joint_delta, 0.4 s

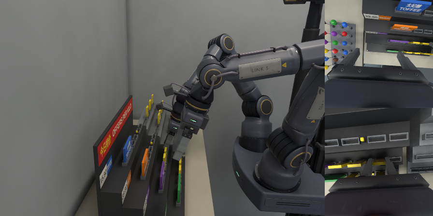R joints -27 40 11 101 -51 47 71, 476 18 115, 34 0 -94, 0 -100 0, 35. L joints 19 -3 12 102 -18 59 -5, 424 333 274, 34 0 -94, 0 -100 0, 107. Torso joints 473. Base. Camera 421 1008 620, 7 -94 -33, -100 -8 2

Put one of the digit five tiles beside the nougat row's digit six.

R499501500500500500500515 B500500500
